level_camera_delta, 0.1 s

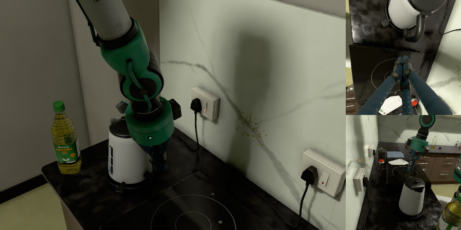R -29 586 679, 11 96 24, -5 -24 97, 2. Camera 748, 0 54 84, 100 0 0

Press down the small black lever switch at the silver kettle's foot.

R457530500501495502498
